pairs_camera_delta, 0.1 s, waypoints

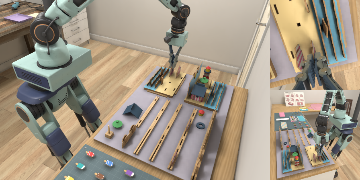R 202 -137 1136, -2 79 61, -89 -29 36, 2. Base. Camera 662, 1 -80 -60

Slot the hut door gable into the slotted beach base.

position x=+1 y=+2 z=+3 rotation rx=-0.1 ry=-0.3 rz=+0.3 grip=-2 | base forward=+0 left=+1 turn_left=+0.0
